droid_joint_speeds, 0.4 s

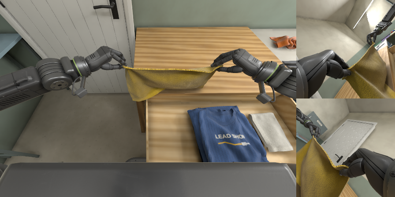R joints 46 100 -58 129 24 18 61, 441 -241 355, 50 55 -67, 44 50 74, 1, tips 13 29 106, 19 43 106, 2 42 107, -11 38 102, -24 40 92. L joints 65 74 -71 134 63 -6 18, 444 87 357, 40 -63 -66, -35 56 -75, 0, tips 12 -33 105, 17 -43 106, 4 -41 106, -11 -38 102, -23 -40 92. Torso joints 660. Base. Head 0 57. Camera 121 0 636, 54 0 -84, 0 -100 0

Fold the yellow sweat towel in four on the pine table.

[0.03, -0.01, -0.02, 0.00, -0.04, 0.00, 0.04, 0.99, 0.000, 0.000, 0.000, 0.000, 0.000, 0.000, 0.000, 0.000, 0.000, 0.000, 0.000, 0.000, 0.000, 0.000, 0.000, 0.03, 0.00, -0.03, 0.00, 0.03, -0.01, -0.02, 1.00, 0.000, 0.000, 0.000, 0.000, 0.000, 0.000, 0.000, 0.000, 0.000, 0.000, 0.000, 0.000, 0.000, 0.000, 0.000, 0.000, 0.000, 0.000, 0.000, 0.00, 0.00]
